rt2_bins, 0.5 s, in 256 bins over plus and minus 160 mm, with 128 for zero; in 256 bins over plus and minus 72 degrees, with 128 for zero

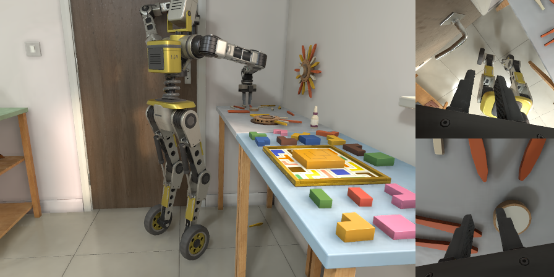R 505 -128 880, -1 -1 -100, 95 -32 0, 32. L 320 210 1300, 0 0 -100, 0 -100 0, 28. Base. Camera -1053 -1295 1145, 69 68 -26, 70 -71 0

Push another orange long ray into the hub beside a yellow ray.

0 152 167 116 128 128 128 182 128 128 128 128 128 128 189 128 128 128
